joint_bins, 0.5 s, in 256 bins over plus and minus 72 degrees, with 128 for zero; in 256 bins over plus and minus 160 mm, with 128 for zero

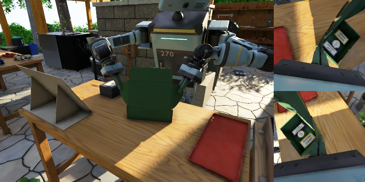R joints 104 43 -80 89 102 -60 -33, 590 -137 177, 17 59 -79, 96 -29 -1, 2. L joints 98 51 -74 122 67 -70 33, 505 148 179, 41 -34 -85, -62 -79 2, 2. Torso joints 423. Base. Camera 1245 310 511, -80 -43 -42, -47 88 -1

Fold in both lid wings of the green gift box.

132 133 119 157 84 138 206 0 130 114 124 134 107 102 184 0 129 128 128 128
